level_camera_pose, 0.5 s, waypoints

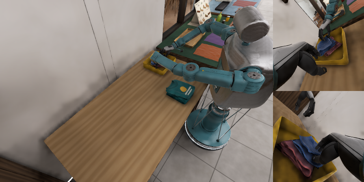R 208 852 1210, -51 85 -13, -83 -52 -21, 26, tips 15 26 124, 21 67 125, 4 68 125. L 119 784 995, 0 99 17, -3 17 -99, 47, tips 15 -16 124, 21 -78 125, 4 -78 125. Base. Camera 1719, -5 75 66, 100 7 0
R552713552449585487417448479026t500500500i500500500m500500500 L530696499500599517497517401047t500500500i500500500m500500500 B500500500

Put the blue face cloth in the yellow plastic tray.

R550712549446583485420444477027
